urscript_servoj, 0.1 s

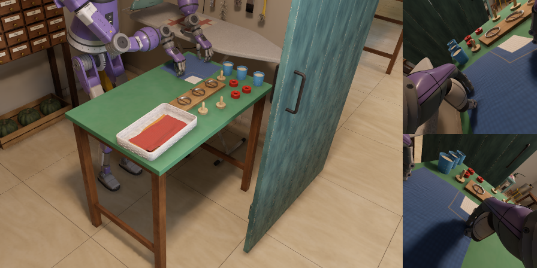R joints 46 -17 -89 73 -5 -90 88, 304 232 822, 0 0 -100, 100 2 0, 9, tips 16 40 123, 21 65 126, 4 61 125, -13 64 122. L joints 65 89 -109 105 -17 -17 107, 305 443 822, 0 0 -100, -100 -2 0, 24, tips 15 -26 125, 22 -66 126, 4 -66 126, -13 -67 123. Torso joints 511. Base. Camera 1549 -1184 1853, -47 63 -61, 77 63 5
servoj([0.8007, -0.3011, -1.5529, 1.2742, -0.0951, -1.5664, 1.5379]) # right
rq_move(232) # right
set_thumb([0.016, 0.040, 0.123]) # right
set_index([0.021, 0.065, 0.126]) # right
set_middle([0.004, 0.061, 0.125]) # right
set_ring([-0.013, 0.064, 0.122]) # right
servoj([1.1367, 1.5611, -1.8961, 1.8305, -0.2896, -0.2931, 1.8700]) # left
rq_move(191) # left
set_thumb([0.015, -0.026, 0.125]) # left
set_index([0.022, -0.066, 0.126]) # left
set_middle([0.004, -0.066, 0.126]) # left
set_ring([-0.013, -0.067, 0.123]) # left
set_torso([0.511])
set_base([0.000, 0.000, 0.0000])

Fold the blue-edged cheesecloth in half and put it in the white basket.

servoj([0.8011, -0.2995, -1.5524, 1.2746, -0.0949, -1.5655, 1.5376]) # right
rq_move(155) # right
set_thumb([0.015, 0.020, 0.124]) # right
set_index([0.021, 0.073, 0.126]) # right
set_middle([0.004, 0.072, 0.125]) # right
set_ring([-0.012, 0.072, 0.121]) # right
servoj([1.1411, 1.5553, -1.8927, 1.8199, -0.2440, -0.2803, 1.8309]) # left
rq_move(151) # left
set_thumb([0.015, -0.020, 0.124]) # left
set_index([0.021, -0.074, 0.126]) # left
set_middle([0.004, -0.074, 0.126]) # left
set_ring([-0.013, -0.075, 0.121]) # left
set_base([0.000, 0.000, -0.0001])
